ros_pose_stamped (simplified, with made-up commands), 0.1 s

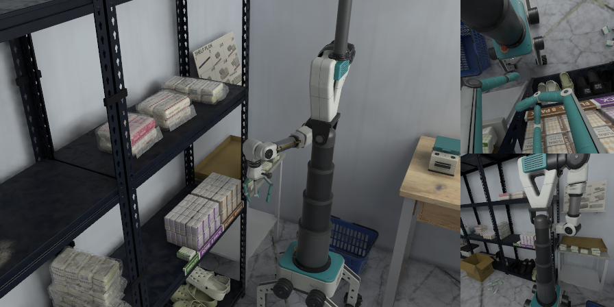R 255 116 744, -12 1 -99, 66 74 -7, 77, tips 0 -47 200, -31 -18 157, -45 26 200. Base. Camera -538 1919 2117, 40 -77 -49, -89 -46 0
pose: {position: {x: 0.2547, y: 0.1158, z: 0.7444}, orientation: {x: -0.357, y: -0.932, z: 0.018, w: 0.056}}
gripper: {position: 0.0770}
thumb: {thumb_x: 0.0000, thumb_y: -0.0471, thumb_z: 0.1996}
index: {index_x: -0.0310, index_y: -0.0175, index_z: 0.1571}
middle: {middle_x: -0.0449, middle_y: 0.0263, middle_z: 0.1998}
base: {forward: 0.0000, left: 0.0000, turn_left: 0.000}

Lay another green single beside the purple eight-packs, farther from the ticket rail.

pose: {position: {x: 0.2545, y: 0.1164, z: 0.7442}, orientation: {x: -0.357, y: -0.932, z: 0.019, w: 0.055}}
gripper: {position: 0.0769}
thumb: {thumb_x: 0.0000, thumb_y: -0.0475, thumb_z: 0.1993}
index: {index_x: -0.0310, index_y: -0.0175, index_z: 0.1570}
middle: {middle_x: -0.0447, middle_y: 0.0260, middle_z: 0.1998}
base: {forward: 0.0000, left: 0.0005, turn_left: 0.000}
